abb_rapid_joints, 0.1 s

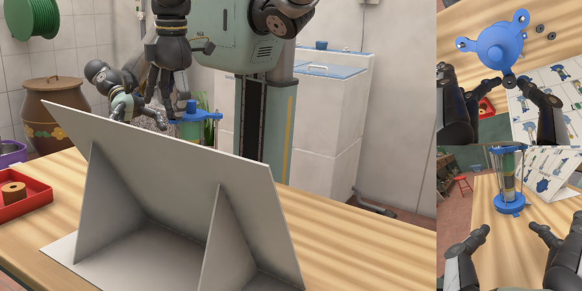R joints 24 28 -36 115 -58 -5 134, 432 92 93, 6 94 -34, 100 -6 1, 70, tips 0 -44 145, 23 103 129, 0 43 146, -23 102 129. L joints -35 139 36 110 -66 32 44, 499 310 209, -1 0 -100, 21 98 0, 26, tips 0 23 144, 23 -95 136, 0 -21 146, -23 -90 140. Torso joints 648. Camera 969 977 438, -62 -70 -35, -75 66 2
T_ROB_R: MoveAbsJ [23.7,28.3,-36.2,115.1,-57.8,-4.9,133.6], vmax, fine, tool0;
T_ROB_R: g_MoveTo 69.6;
T_ROB_R: Set_thumb [0.0,-44.5,144.7];
T_ROB_R: Set_index [23.0,102.6,128.9];
T_ROB_R: Set_middle [0.0,42.8,146.4];
T_ROB_R: Set_ring [-23.0,102.5,129.2];
T_ROB_L: MoveAbsJ [-35.4,138.8,36.1,109.5,-66.0,32.1,44.1], vmax, fine, tool0;
T_ROB_L: g_MoveTo 26.1;
T_ROB_L: Set_thumb [0.0,23.0,144.3];
T_ROB_L: Set_index [23.0,-94.5,136.1];
T_ROB_L: Set_middle [0.0,-20.8,146.2];
T_ROB_L: Set_ring [-23.0,-89.6,139.6];
Set_torso [647.5];

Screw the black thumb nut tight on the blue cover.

T_ROB_R: g_MoveTo 70.1;
T_ROB_R: Set_thumb [0.0,-45.5,144.6];
T_ROB_R: Set_index [23.0,102.7,128.8];
T_ROB_R: Set_middle [0.0,43.3,146.3];
T_ROB_R: Set_ring [-23.0,102.4,129.3];
T_ROB_L: MoveAbsJ [-36.6,137.3,38.5,109.6,-68.1,30.8,69.3], vmax, fine, tool0;
T_ROB_L: g_MoveTo 29.5;
T_ROB_L: Set_thumb [0.0,24.3,144.3];
T_ROB_L: Set_index [23.0,-94.5,136.5];
T_ROB_L: Set_middle [0.0,-23.4,146.2];
T_ROB_L: Set_ring [-23.0,-89.6,139.9];
